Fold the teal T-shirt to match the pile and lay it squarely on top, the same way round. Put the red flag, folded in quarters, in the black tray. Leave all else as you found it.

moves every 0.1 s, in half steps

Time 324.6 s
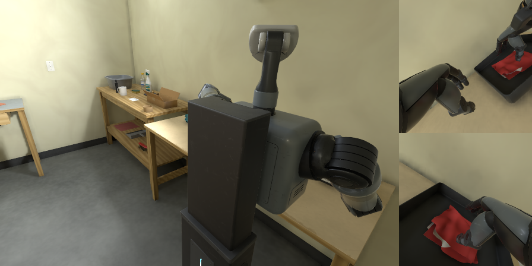C523 R680651491503599514580490559072t517521624i529607623m506611624r482610620e632615384 L630633521523597508416524451045t517484624i526423624m506423625r485422621e513561513

R497500525496504501500i498485503m500478502r502480503 L478488504t500514500i501486500m500486500r499486500
R497500531494506502500i499490500m500488500r501487501e502472538 L474486506t500517500i502483500m500483500r498483500
R499500535494506500500i499493499m500489500r501488500e507464540 L471484507t500517500i502484500m500482500r498483500
R498500533494506500500i499493499m500488500r501488500e500466543 L472484507t500517498i501487500m500483500r499486500
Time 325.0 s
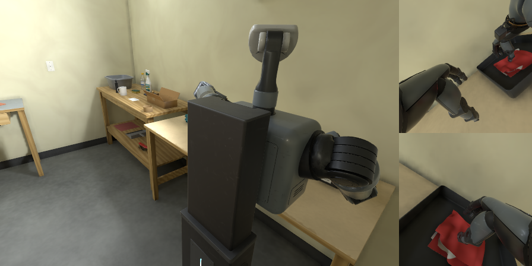C523 R680651498502600509582493556050t517525624i528591625m506591625r484590621e633610392 L624629522523597508417524450086t517504624i528402625m506402625r483402621e508559512

R497500531494506502500i499490500m500488500r501489500 L472484507i501492500
R497500531494506502500i499490500m500488500r501488500 L472482505499500498500i501494498r499493500
R500504526496506501500i499489500m500488500r501488500 L474482504t500503499
R502506521498504501500i499489500m500488500r501488500 L474482504
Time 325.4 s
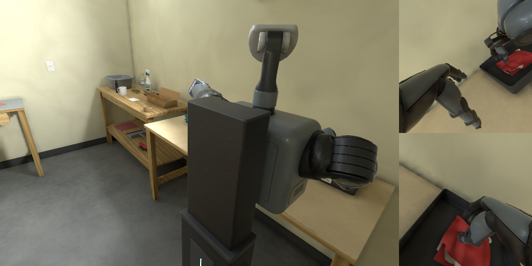C523 R679651504500600505585497553036t517525624i526579625m506576625r485575621e630603402 L618625523524597508417525450096t517513622i529398625m506394625r482393621e501555511

R501510513498502501500i499488500m500495500r500495500 L475482501m500499500
R501514508498502501500i499494500m500495500r500496500 L475482501
R501514508498502501500t500501500m500499500 L474482500
R500514506t501509498i500496499m500496499 L473482502
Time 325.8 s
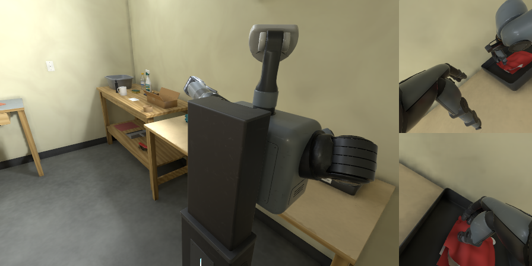C523 R680654506499600503586499551028t517526624i526570625m506570625r485569621e627599407 L612621524524597508417525450096t517513622i529398625m506393625r482393621e495552509

R498512507498500501500t500499500i500498500m500499500 L475484503
R500512506t500498500i500499500m500499500 L479486502
R500508504 L485490500
R501504502501502502500 L492494501
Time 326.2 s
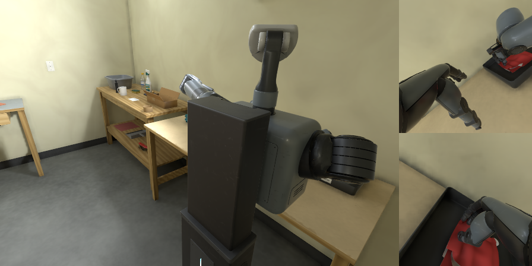C523 R680657507499600503586499551027t517526623i525569625m506569625r485569621e625597410 L608619524524597508417525450096t517513622i529398625m506393625r482393621e491550506

L497496499
R500500500500500500500
hold
R500500500
hold
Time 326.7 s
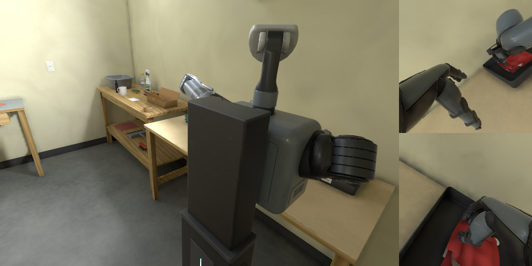C523 R680657507499600503586500551027t517525623i525569625m506569625r485569621e625597410 L608618524524597508417525450096t517513622i529398625m506393625r482393621e490549506

hold
hold
hold
hold
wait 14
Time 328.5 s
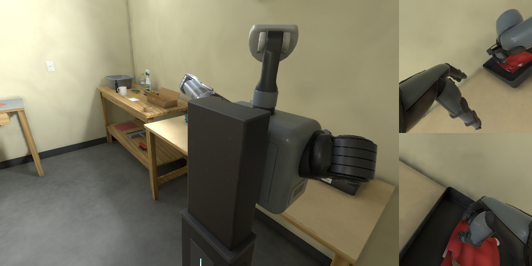C523 R680657507499600503586500551027t517525623i525569625m506569625r485569621e624597410 L608618524524597508417525450096t517513622i529398625m506393625r482393621e490549506

R500502500
R500504500
R500504500499500503500
R500506500
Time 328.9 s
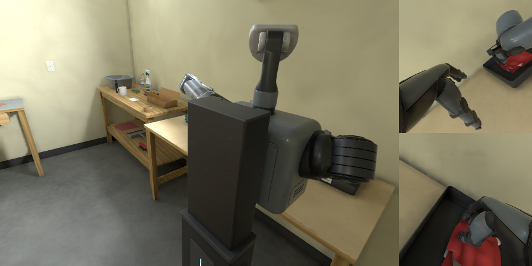C523 R680658507498600502586501551027t517525623i525569625m506569625r485569621e624596411 L608618524524597508417525450096t517513622i529398625m506393625r482393621e490549506

R500506500
R500508500498500501500
R500506500
R500504500
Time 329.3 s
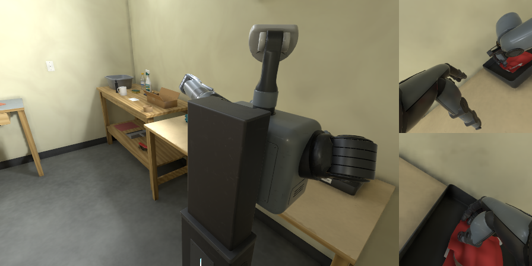C523 R680659507497600501586502551027t517525623i525569625m506569624r485569621e622594413 L608618524524597508417525450096t517513622i529397625m506393625r482393621e490549506

R500504500501500502500e506498498
Re506496500 L500500500
hold
hold
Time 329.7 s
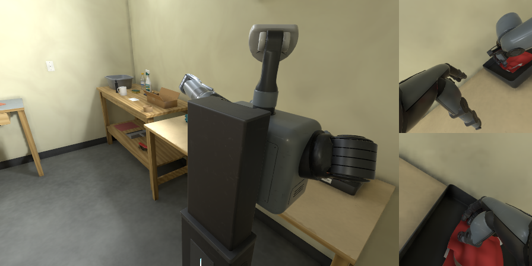C523 R680659508496600502586502551027t517525623i525569625m506568624r485569621e623594413 L608618524524597508417525450096t517513622i529397625m506393625r482393621e490549506

hold
hold
Rt498487500
Rt496475500
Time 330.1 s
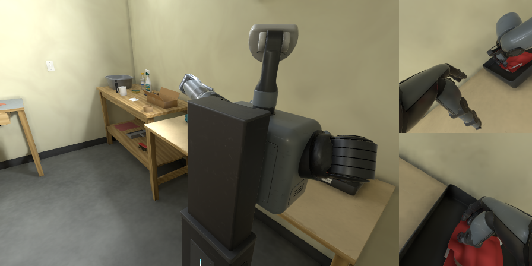C523 R680659508496600502586502551033t516520624i525569625m506568624r485569621e623594413 L608618524524597508417525450096t517513622i529397625m506393625r482393621e490549506

Rt496477501
Rt497483500
Rt498487499
Rt498487497
